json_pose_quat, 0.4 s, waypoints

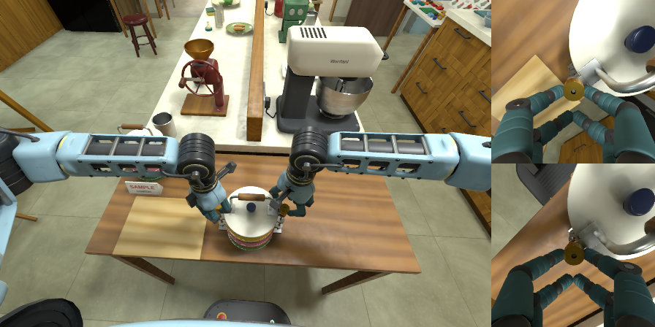R 392 -96 165, 0 0 -100, 64 77 0, 20, tips 19 -17 130, 19 19 131, -19 8 127, -19 -8 127. L 362 110 165, 0 0 -100, -64 -77 0, 20, tips 18 18 130, 19 -17 130, -19 -6 126, -19 6 126. Base. Head 4 53. Camera 128 5 684, 60 4 -80, 6 -100 0
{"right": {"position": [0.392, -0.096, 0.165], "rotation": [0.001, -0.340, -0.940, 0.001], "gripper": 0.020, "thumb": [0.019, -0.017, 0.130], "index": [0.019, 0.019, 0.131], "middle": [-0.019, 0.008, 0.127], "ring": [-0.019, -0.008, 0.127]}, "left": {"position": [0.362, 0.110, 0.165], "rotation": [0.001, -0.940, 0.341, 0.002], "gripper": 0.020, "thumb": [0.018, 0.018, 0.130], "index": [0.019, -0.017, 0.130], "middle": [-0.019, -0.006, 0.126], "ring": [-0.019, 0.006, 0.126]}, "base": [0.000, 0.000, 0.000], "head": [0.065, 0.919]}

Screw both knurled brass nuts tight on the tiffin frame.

{"right": {"position": [0.377, -0.103, 0.166], "rotation": [0.001, -0.732, -0.681, 0.002], "gripper": 0.004, "thumb": [0.019, 0.000, 0.124], "index": [0.019, -0.006, 0.120], "middle": [-0.019, -0.006, 0.121], "ring": [-0.019, 0.006, 0.121]}, "left": {"position": [0.378, 0.116, 0.166], "rotation": [-0.003, -0.682, 0.731, 0.000], "gripper": 0.004, "thumb": [0.018, -0.002, 0.122], "index": [0.019, 0.012, 0.116], "middle": [-0.019, 0.010, 0.118], "ring": [-0.019, -0.011, 0.117]}, "head": [0.064, 0.918]}
